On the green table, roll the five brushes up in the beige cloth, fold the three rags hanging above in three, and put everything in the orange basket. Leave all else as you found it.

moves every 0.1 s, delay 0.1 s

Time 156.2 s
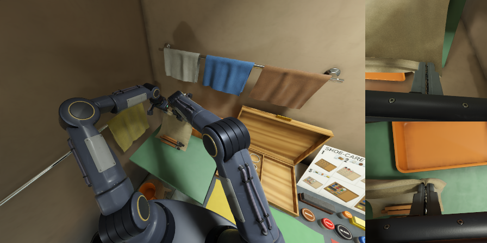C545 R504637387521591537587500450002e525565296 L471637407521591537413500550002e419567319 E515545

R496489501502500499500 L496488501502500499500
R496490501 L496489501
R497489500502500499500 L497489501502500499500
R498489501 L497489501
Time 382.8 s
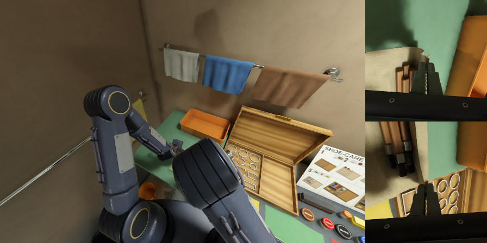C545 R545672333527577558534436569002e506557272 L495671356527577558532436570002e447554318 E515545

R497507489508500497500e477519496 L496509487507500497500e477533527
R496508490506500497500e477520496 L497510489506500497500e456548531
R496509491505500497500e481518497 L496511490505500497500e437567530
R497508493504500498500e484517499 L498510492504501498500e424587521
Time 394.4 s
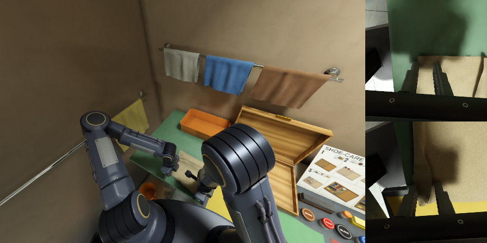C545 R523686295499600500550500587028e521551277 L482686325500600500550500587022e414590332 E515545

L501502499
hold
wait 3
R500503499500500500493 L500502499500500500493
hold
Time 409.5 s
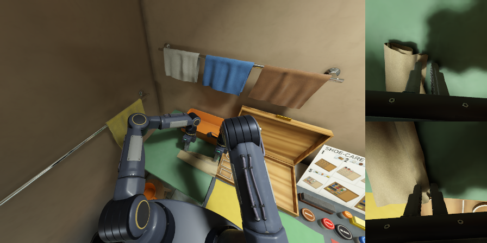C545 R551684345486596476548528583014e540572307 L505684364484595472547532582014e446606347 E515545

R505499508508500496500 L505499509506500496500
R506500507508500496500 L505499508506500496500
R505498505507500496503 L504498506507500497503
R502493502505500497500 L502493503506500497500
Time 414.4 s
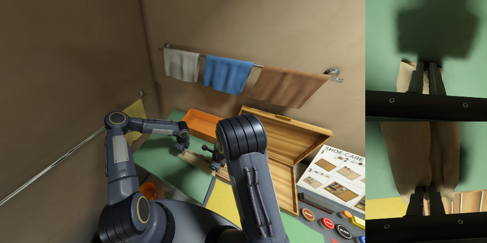C545 R546686331499600500550501587003e532559295 L498686359500600499550501587007e428598341 E515545

hold
hold
hold
hold
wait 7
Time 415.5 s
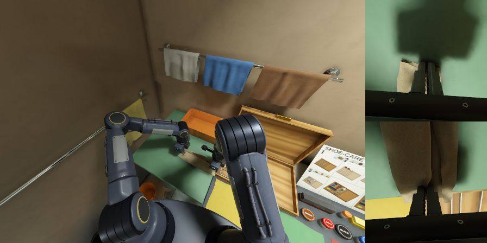C545 R546686331499600500550500587003e531559295 L498686359500600499550501587002e428598341 E515545

hold
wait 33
R501501499 L500500499
R501499498 L500499499
R500498498 L500497499
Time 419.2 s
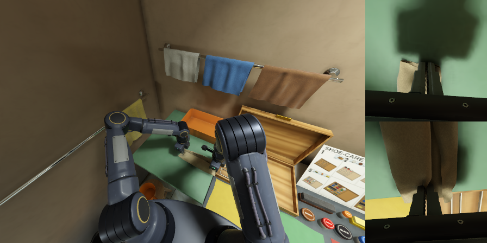C545 R546686331499600500550500587003e531559294 L498686359500600499550501587002e428598341 E515545

R500496498 L499495498
R500495498 L500494498
R500494498 L500493498
R500493499 L501493498
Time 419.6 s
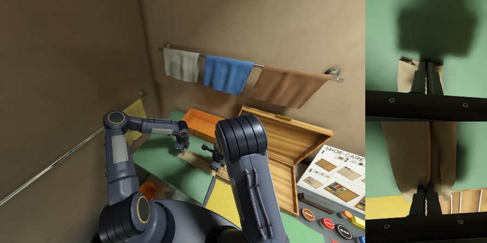C545 R546684331499600500550500587003e531558293 L497684359500600499550501587002e427597341 E515545

R501493499 L500493498
R500493498 L500493498
R500493498 L500493499
R500493498 L500492498
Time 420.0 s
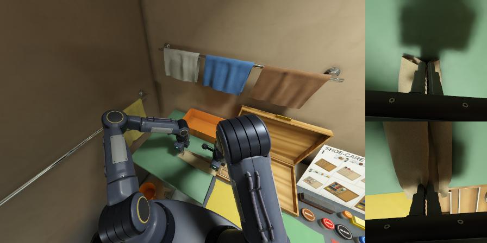C545 R545682330499600500550500587003e531557291 L497682359500600499550501587002e427595340 E515545

R500493498 L500492498
R500492497 L500492498
R500492497 L499493498
R500495498 L500495498e497501500
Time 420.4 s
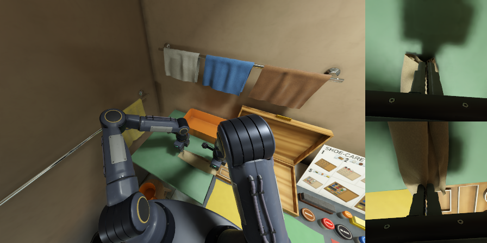C545 R545679330499600500550500587003e530555288 L497678358500600499550501587002e427593339 E515545

Re497501500
hold
hold
hold
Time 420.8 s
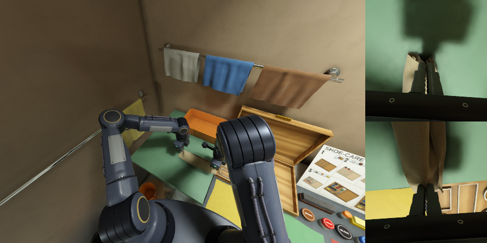C545 R545678330499600500550500587003e530554288 L497678358500600499550501587002e426594339 E515545

hold
hold
hold
R500497498 L500496498
R499494497 L499493497
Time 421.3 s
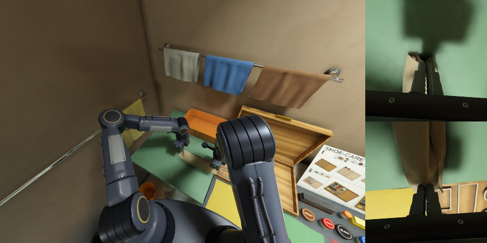C545 R545677330499600500550500587003e530554288 L497677358500600499550501587002e426593339 E515545

R499492497 L499492497
R500492497 L499493497
R500492498 L500493498
R500493498 L500493498
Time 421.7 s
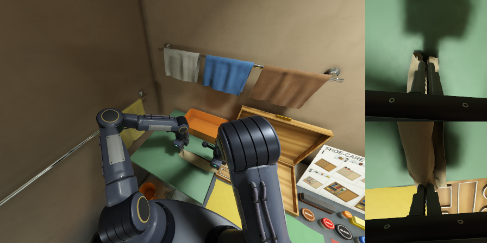C545 R545674329499600500550500587003e529553285 L497675357500600499550501587002e425592338 E515545

R500493498 L500493498
R500493498 L499493497
R500493498 L499493497
R500494498 L500493498
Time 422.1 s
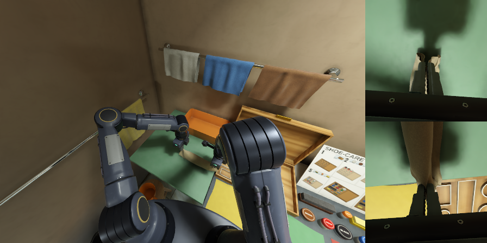C545 R545672329500600500550500587003e529551283 L496672357500600499550501587002e425590337 E515545

R500494498 L500493498
R500494498 L500494498
hold
L500498499
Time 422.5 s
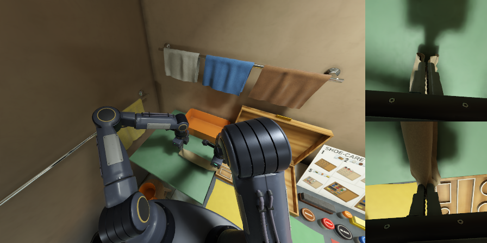C545 R544669328499600500550500587003e530550281 L496670356500600499550501587002e424588336 E515545

hold
hold
hold
hold
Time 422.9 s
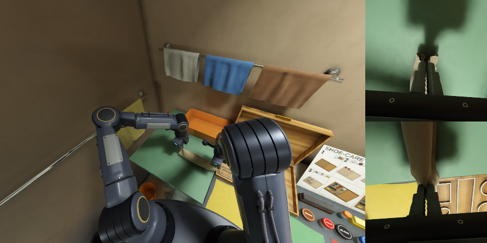C545 R544670328499600500550500587003e530550281 L496669356500600499550501587002e424588336 E515545

hold
R500499499
R497498500 L497498499
R494497500 L494498500
R491497500 L491497501
R490498501 L490497501
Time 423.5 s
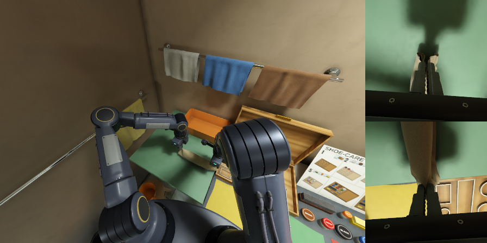C545 R543669329499600500550500587003e529550280 L495669357500600499550501587002e423587335 E515545

R488499502e490503500 L489498502
R487499503e489504500 L487499504
R484498505e489504500 L484499505
R482498506e489505500 L482498506e486502493
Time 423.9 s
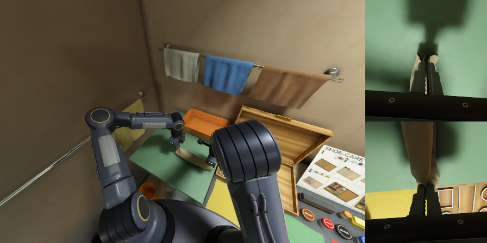C545 R538669330500600500550500587003e525551280 L490669358500600499550501587002e420587333 E515545

R480499506e488505500 L480498506
R479499507e488506500 L478499507
R478499507e487507500 L478499508
R478499508e488507500 L478499508
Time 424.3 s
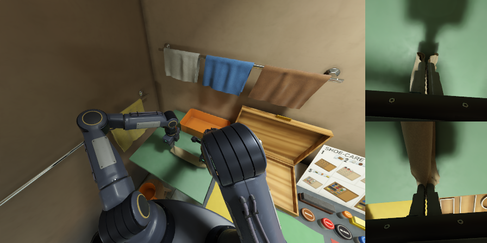C545 R530669333500600500550500587003e520553279 L481669361500600499550501587002e414587330 E515545

R478499508e488507501 L479498507
R478498507e488507501 L478498507
R480499506e489507501 L480499507
R482499506e491507501 L481499506
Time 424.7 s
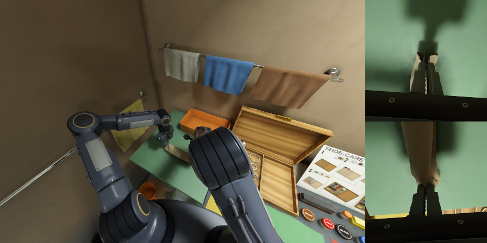C545 R520668337500600500550500587003e515556279 L472668365500600499550501587002e408587326 E515545

R484499505e492506501 L484499505
R486499504e493505501 L486499504
R488499502e494504501 L488499503501500500500
R490499502e495504500 L489499502
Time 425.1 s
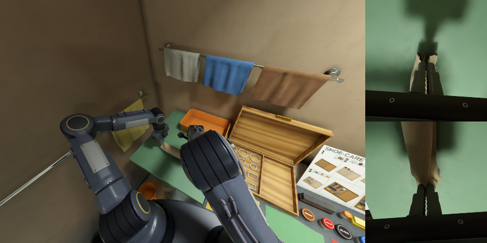C545 R513668339500600500550500587003e511558279 L465668367500600499550501587002e405587323 E515545

R491499501e496503500 L492499500
R493499500e496503500 L493499500
R496499499
hold
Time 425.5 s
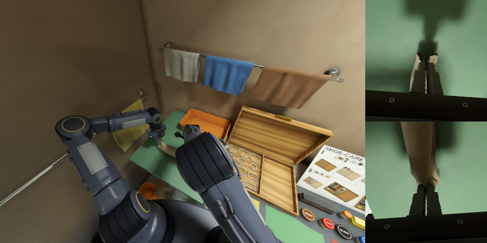C545 R509668340500600500550500587003e509560279 L460669368500600500550500587002e403587321 E515545

R501499499
hold
hold
hold
hold
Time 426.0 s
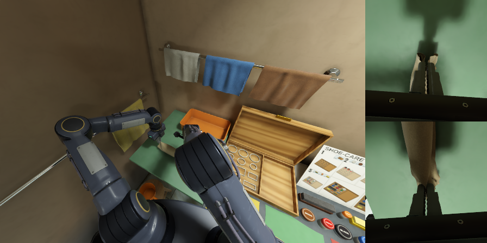C545 R508668340500600500550500587003e509560279 L460669368500600500550500587002e403586321 E515545

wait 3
R496499500 L495499501
R491499502 L490499503
R487499504 L486499504
R485499505 L485499504
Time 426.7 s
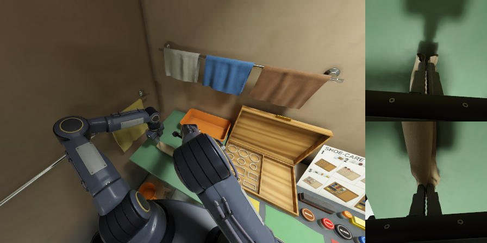C545 R506668341500600500550500587003e508561279 L457669369500600500550500587002e402586320 E515545

R483499505 L483498505
R481500506 L481499506
R478499507 L478499507
R477500507e488513502 L476499508e492506494
